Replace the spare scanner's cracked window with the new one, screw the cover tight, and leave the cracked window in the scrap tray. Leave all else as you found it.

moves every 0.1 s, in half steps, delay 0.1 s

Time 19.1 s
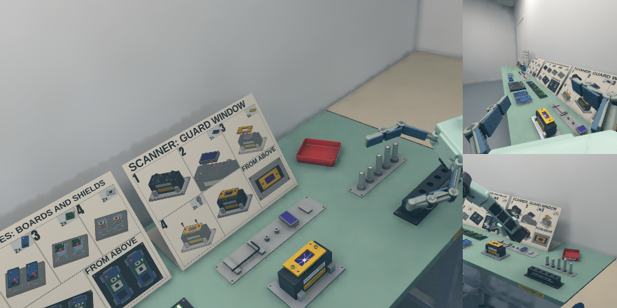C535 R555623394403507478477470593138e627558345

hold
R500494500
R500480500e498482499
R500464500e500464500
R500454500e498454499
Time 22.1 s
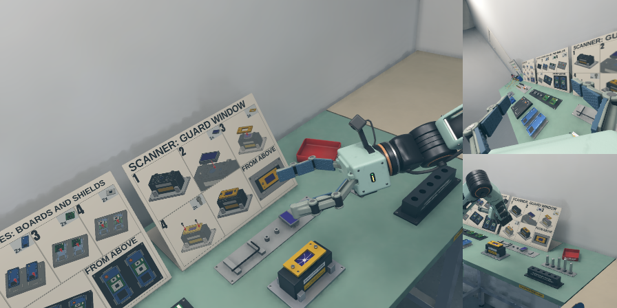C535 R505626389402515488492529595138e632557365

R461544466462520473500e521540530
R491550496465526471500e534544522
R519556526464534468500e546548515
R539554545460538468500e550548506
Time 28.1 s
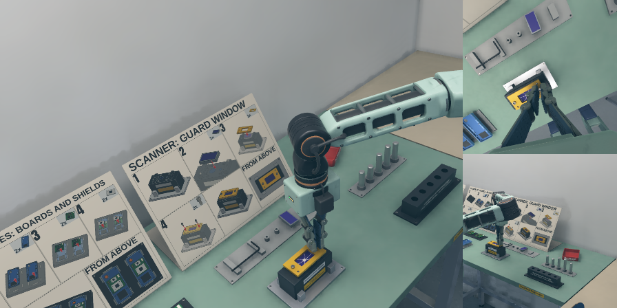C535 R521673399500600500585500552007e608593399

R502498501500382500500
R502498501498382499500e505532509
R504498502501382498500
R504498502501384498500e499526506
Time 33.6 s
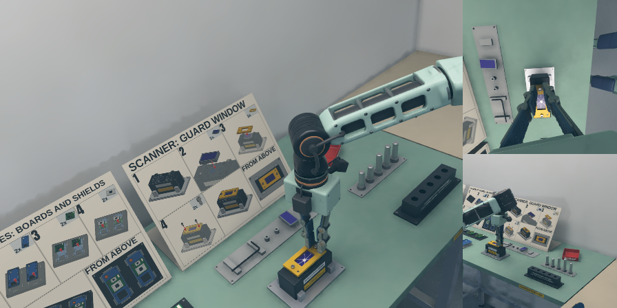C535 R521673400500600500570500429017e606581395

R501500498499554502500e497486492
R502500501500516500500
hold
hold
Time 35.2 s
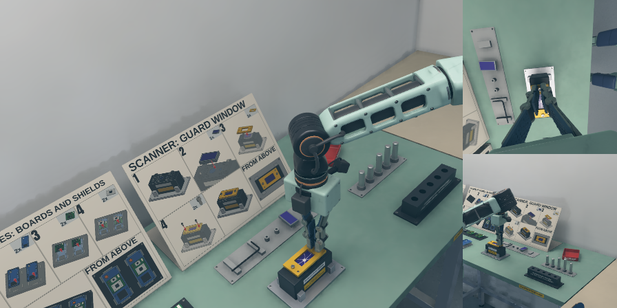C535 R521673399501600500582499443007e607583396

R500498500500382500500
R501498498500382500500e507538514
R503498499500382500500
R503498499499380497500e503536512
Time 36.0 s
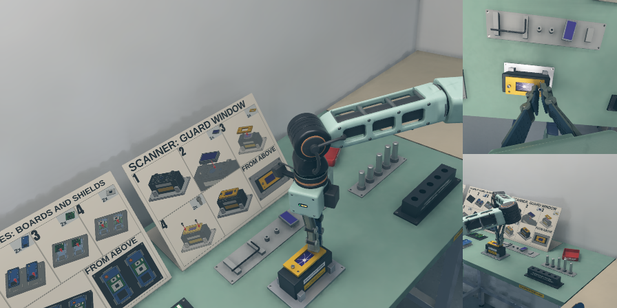C535 R521673399500600500539500592007e609598401

R504498502501382498500
R504498502499380497500e499526506
R504498502499382497500
R504498502501382498500e496524505
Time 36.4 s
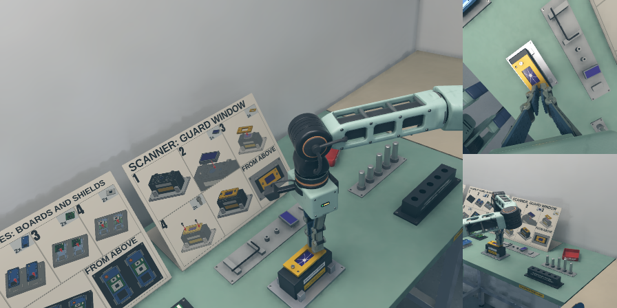C535 R521673399500600500454500589007e609604403

R504498502501382498500
R504498502501382498500e498520504
R503498503501382498500
R503498503501384498500e498522504
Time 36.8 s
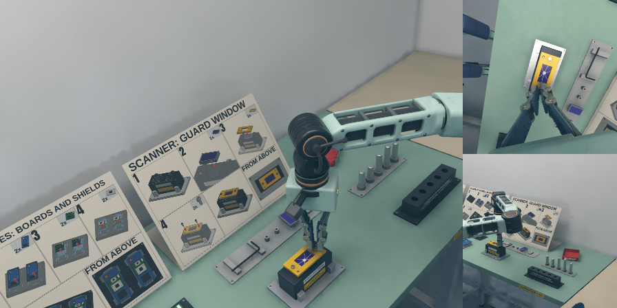C535 R521673399500600500402500520007e609609404

R503498503501382498500
R501498503501382498500e497516503
R501498503501380498500
R501498503503380499500e495516502
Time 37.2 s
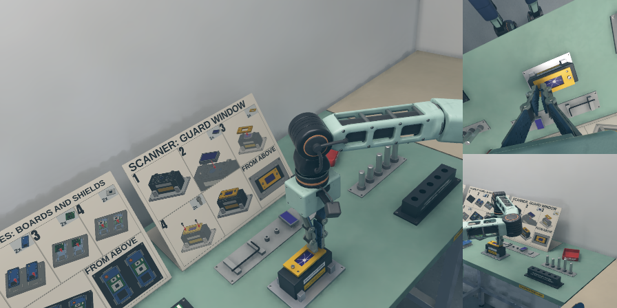C535 R521673399500600499422499438007e609613404

R502498501503400499500
R502498501501446498500
hold
R502498501501498498500
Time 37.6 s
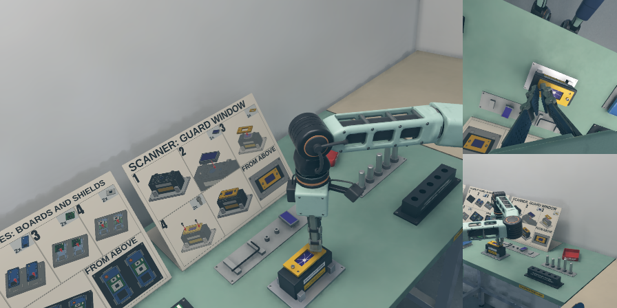C535 R521672399500600500479500402007e608616404

hold
hold
R502498501500500500515
R502498501500500500509
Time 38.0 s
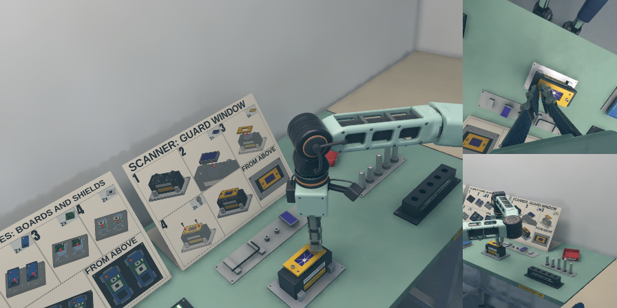C535 R521672399500600500480500402008e608615404

R500500500
hold
R500500500500520500500
R500500500500564500500e500498500
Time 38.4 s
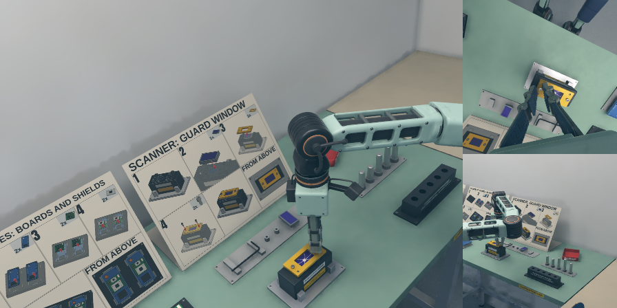C535 R521672399500600500478500402016e608615404

R500500500499602502500
R498502499499618502500e505486498
R500500500502616501500e501484498
R500500500502618501500
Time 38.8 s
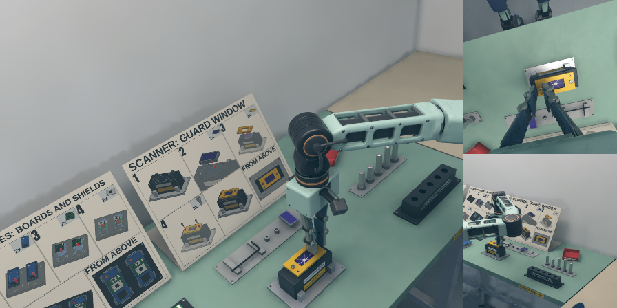C535 R521672399500600500418500442016e608613404

R500500500499620502500e503482497
R500500500499618502500
R500498500499618502500e502482496
R498498499501618503500
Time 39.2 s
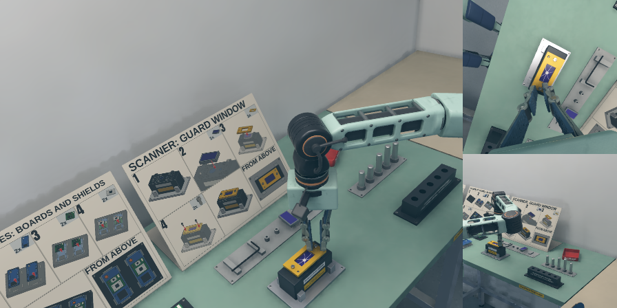C535 R521672399501600500404501527016e609609404

R500500500499620502500e502482496
R500500500499618502500
R500500500499618502500e503478495
R500500500500616500500
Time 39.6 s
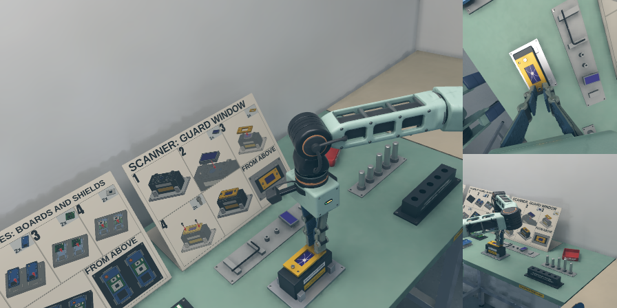C535 R521672399500600500460500592016e609604403

R500500500500620500500e498478495
R500500500502618501500
R500500500501618503500e502472492
R500500500501616503500
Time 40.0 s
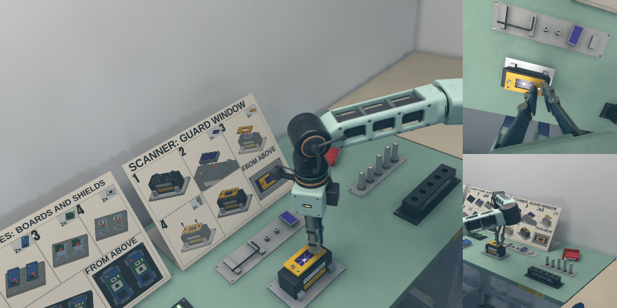C535 R521672399501600500546499589016e609598401

R500500500499618502500e498470490
R500500500499618502500
R500500500500618500500e496470489
R500500500500620500500
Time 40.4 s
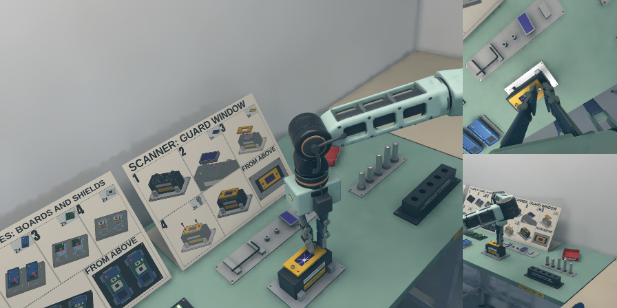C535 R521672399500600500598500521016e608591399

R500500500500620500500e493466486
R500498500499616502500
R500500500501616503500e494464484
R500500500502618501500
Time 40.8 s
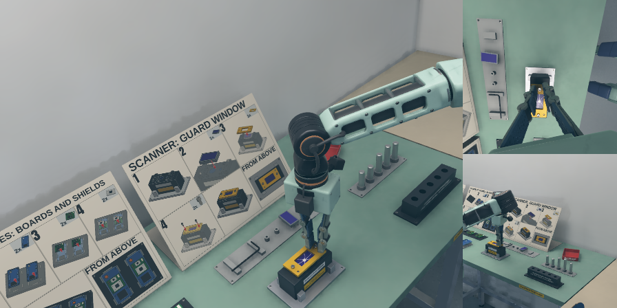C535 R521672400500600500578500438016e607584396

R501500498500600500500e490468484
R500500500500554500500
hold
hold
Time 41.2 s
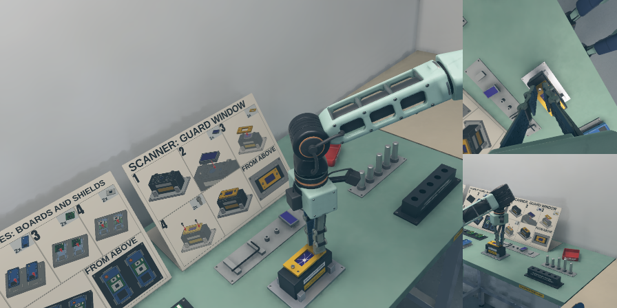C535 R521672399501600500531500405016e605578393

hold
R500500500500500500484
hold
hold
hold
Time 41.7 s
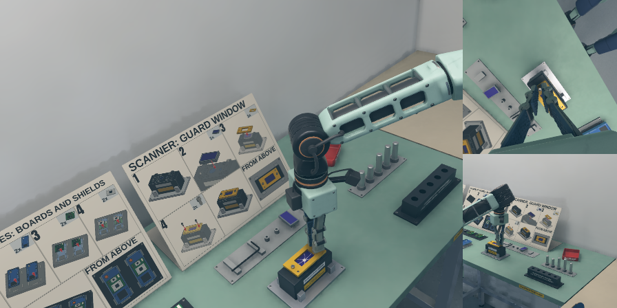C535 R521672399501600500531500405007e605578393

hold
hold
R500500500500482500500
R500500500500436500500
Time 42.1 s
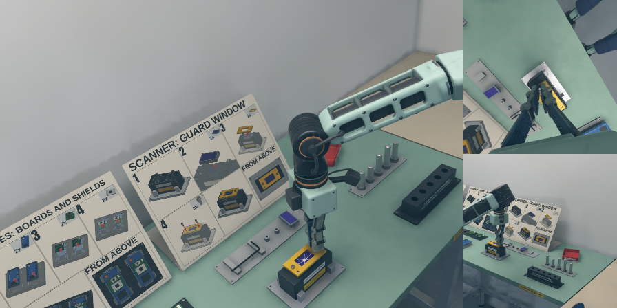C535 R521672399501600500533500405007e605578393

R500500500498398499500e511538518
R500500500498382499500
R500500500500382500500e511542518
R500500500500384500500
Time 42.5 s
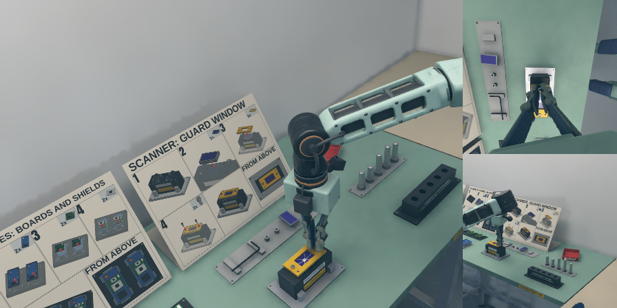C535 R521672399500600500588500452006e607584396

R502498501500380500500e508538515
R502498501501382498500
R503498499501382498500e505536513
R503498499499384497500
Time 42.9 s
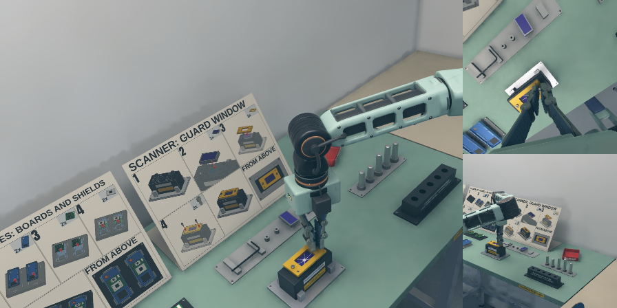C535 R521672399500600501592500538007e608591399

R502498501498382499500e504534511
R502500501498382499500
R502498501501380498500e503530508
R503498499501382498500
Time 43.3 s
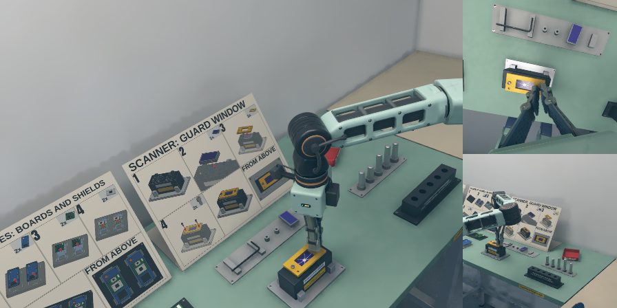C535 R521672399500600500529500596006e609599401

R504498502501384498500e499528506
R504498502499382497500
R504498502499382497500e497524505
R504500502501380498500
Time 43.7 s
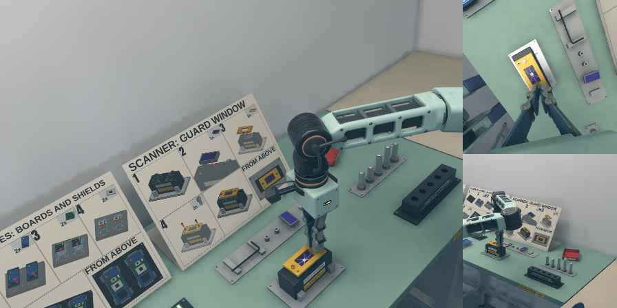C535 R521672399500600500445500583006e609605403

R504500502501382498500e500522504
R504500502501384498500
R504500502501382498500e497518503
R504500502501382498500e497520503
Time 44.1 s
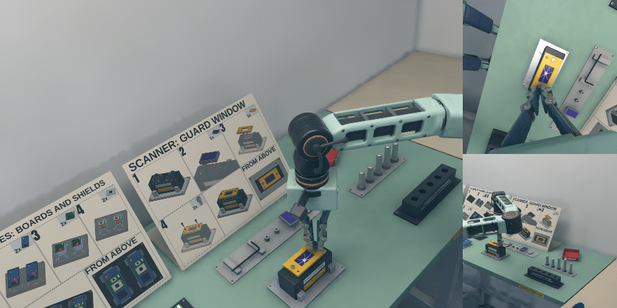C535 R521672399500600500400500509006e609609404

R502498501501382498500e492520503
R502500501502382496500
R502500501501382498500e495514502
R502500501501382498500
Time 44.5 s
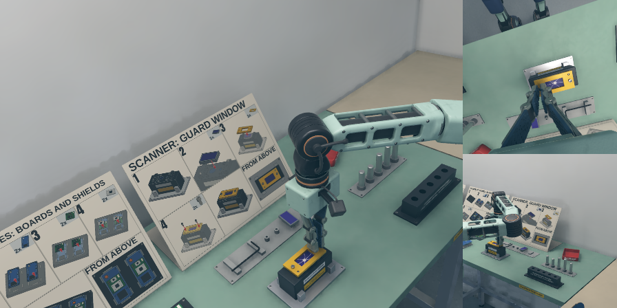C535 R521672399500600500430500429006e608613404

R502500501501400498500e499514502
R502500501501444498500
hold
hold
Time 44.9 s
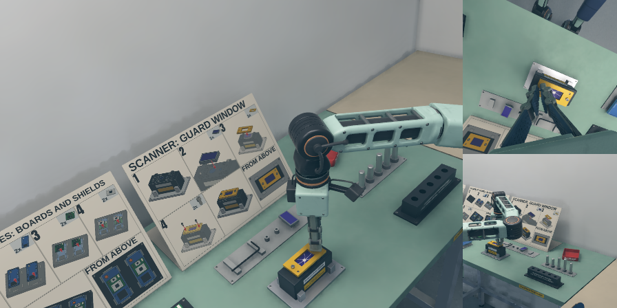C535 R521672399500600500480500402006e608616405

R502500501500500500514
R502500501500500500510
hold
hold
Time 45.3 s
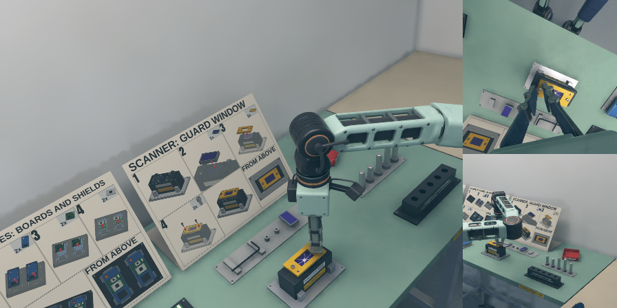C535 R522672399500600500480500402017e608616404

R498500499500504500500
R500500500500540500500
R500500500500586500500e498488499
R500500500500612500500
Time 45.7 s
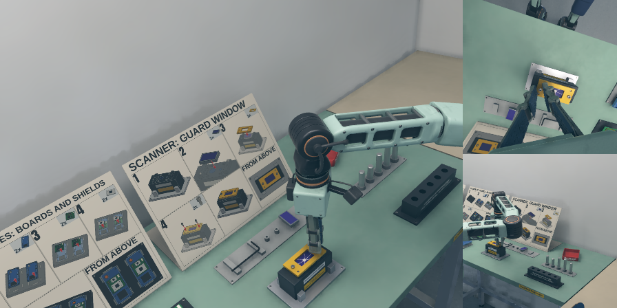C535 R522672399500600501460501408017e608615404

R500500500499618502500e501486498
R500498500499618502500
R500498500499620502500e505488498
R500500500499620502500
